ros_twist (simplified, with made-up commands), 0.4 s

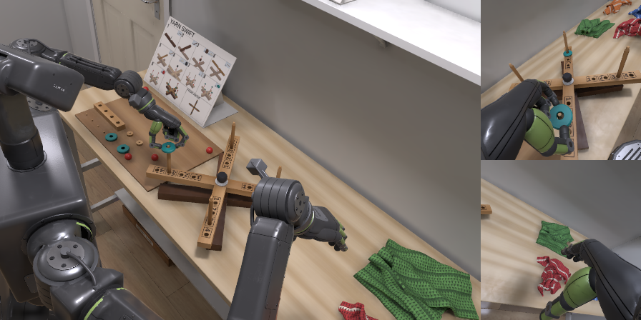R 459 -315 366, 0 0 -100, 100 0 0, 96, tips 15 -12 123, 21 106 124, 4 106 125, -13 107 122, -28 104 102. L 375 243 184, -12 -38 -92, -96 28 1, 23, tips 17 -21 107, 17 -72 107, 6 -45 63, -10 -43 56, -22 -42 51. Base. Camera 74 -659 1023, 39 63 -67, 89 -45 9

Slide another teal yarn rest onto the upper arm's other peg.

right_twist: {linear: {x: 0.000, y: 0.000, z: 0.000}, angular: {x: 0.00, y: 0.00, z: 0.00}}
right_gripper: {position: 0.096}
right_thumb: {thumb_x: 0.000, thumb_y: 0.000, thumb_z: 0.000}
right_index: {index_x: 0.000, index_y: 0.000, index_z: 0.000}
right_middle: {middle_x: 0.000, middle_y: 0.000, middle_z: 0.000}
right_ring: {ring_x: 0.000, ring_y: 0.000, ring_z: 0.000}
right_little: {little_x: 0.000, little_y: 0.000, little_z: 0.000}
left_twist: {linear: {x: 0.001, y: -0.002, z: -0.015}, angular: {x: 0.00, y: 0.00, z: 0.00}}
left_gripper: {position: 0.008}
left_thumb: {thumb_x: 0.000, thumb_y: 0.000, thumb_z: 0.000}
left_index: {index_x: 0.000, index_y: 0.000, index_z: 0.000}
left_middle: {middle_x: 0.000, middle_y: 0.000, middle_z: 0.000}
left_ring: {ring_x: 0.000, ring_y: 0.000, ring_z: 0.000}
left_little: {little_x: 0.000, little_y: 0.000, little_z: 0.000}
cmd_vel: {linear: {x: 0.000, y: 0.000}, angular: {z: 0.000}}
